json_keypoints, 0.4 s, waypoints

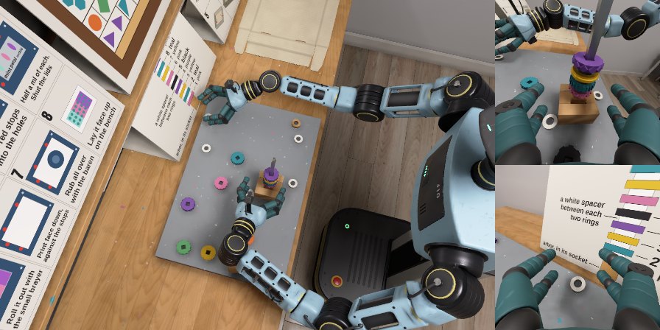R 747 -182 80, 80 47 -37, 51 -86 0, 60, tips 19 -38 131, 19 38 131, -19 38 131, -19 -38 131. L 506 39 101, -15 -91 -37, -98 10 16, 94, tips 19 55 131, 19 -55 131, -19 -55 131, -19 55 131. Base. Camera 463 433 1264, 9 -37 -93, -97 -26 1
{"right": {"points": [651.2, -239.2, 124.1, 726.7, -148.0, 79.8, 767.4, -216.5, 79.5], "thumb": [18.6, -38.1, 131.1], "index": [18.6, 37.8, 131.1], "middle": [-18.6, 37.7, 130.7], "ring": [-18.6, -38.2, 131.3]}, "left": {"points": [524.6, 148.5, 146.3, 450.2, 44.4, 110.7, 562.2, 33.1, 92.3], "thumb": [18.6, 54.9, 131.0], "index": [18.6, -55.3, 131.0], "middle": [-18.6, -54.9, 131.3], "ring": [-18.6, 54.8, 131.5]}, "base": [0.0, 0.0, 0.000]}

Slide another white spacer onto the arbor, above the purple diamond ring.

{"right": {"points": [652.6, -238.4, 122.8, 728.8, -148.0, 78.2, 768.8, -216.6, 78.4], "thumb": [18.6, -38.2, 131.1], "index": [18.6, 37.7, 131.0], "middle": [-18.6, 37.0, 130.6], "ring": [-18.6, -38.4, 131.3]}, "left": {"points": [524.8, 147.1, 143.6, 450.0, 43.2, 107.9, 562.3, 31.7, 89.4], "thumb": [18.6, 55.4, 131.6], "index": [18.6, -55.5, 131.3], "middle": [-18.6, -55.3, 131.3], "ring": [-18.6, 54.3, 131.3]}, "base": [0.0, -0.2, 0.000]}
